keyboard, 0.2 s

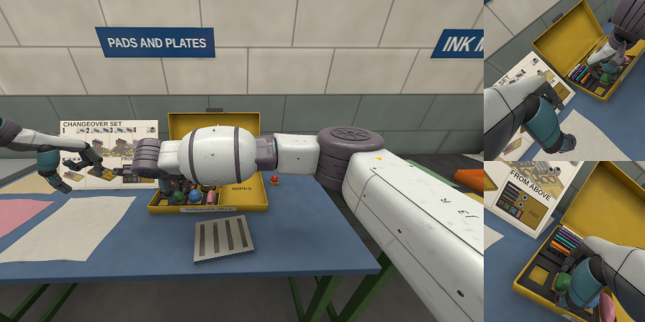R -244 410 476, 0 100 2, -2 -2 100, 46, tips 21 24 153, 30 91 155, 5 91 154. L -469 277 395, 0 100 1, -35 1 -94, 39, tips 21 -17 153, 21 -99 155, 8 -54 93. Base. Camera 1303, 0 48 88, 100 0 0

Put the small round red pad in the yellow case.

R> r2
